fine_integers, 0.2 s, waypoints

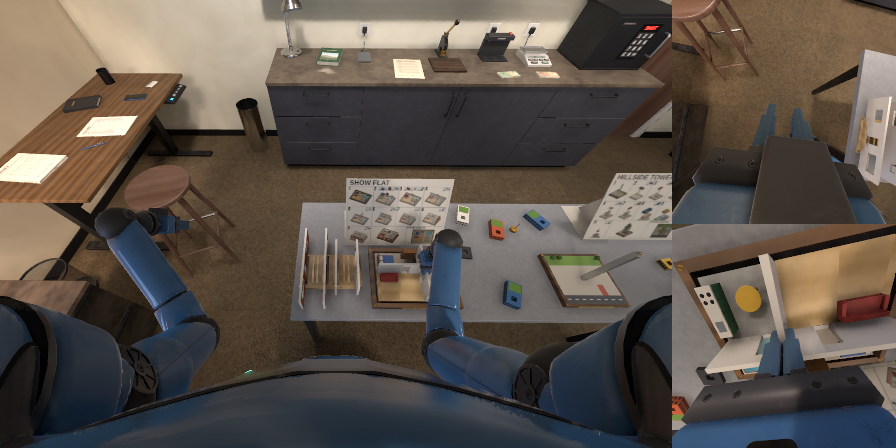R 469 -339 92, 0 0 -100, 1 100 0, 7. L 535 500 302, 54 0 -84, -1 -100 0, 24. Base. Head 0 56. Camera 101 0 951, 56 0 -83, 0 -100 0
46864,-33909,9158,96,31382,-51,711,53513,50034,30173,-30132,96,-8872,2408,0,0,0,-5,9770

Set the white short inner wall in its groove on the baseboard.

46882,-33908,9123,96,31377,-50,1811,53525,50032,30164,-30133,96,-8869,2408,-5,12,1,-3,9770
